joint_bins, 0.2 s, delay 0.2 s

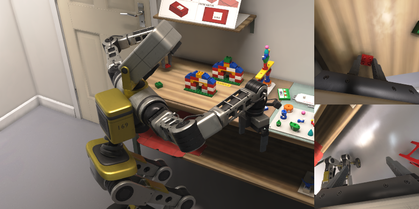R joints 25 118 -10 108 120 -98 11, 292 -447 159, 0 0 -100, 0 -100 0, 110. L joints 101 79 -90 101 -86 101 -63, 396 425 50, 1 1 -100, -100 -8 -1, 31. Torso joints 214. Base. Camera -455 -1324 1074, 34 76 -55, 89 -45 -8

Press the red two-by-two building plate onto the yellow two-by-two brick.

128 128 128 128 128 128 128 255 143 112 123 141 142 129 183 48 128 128 128 128
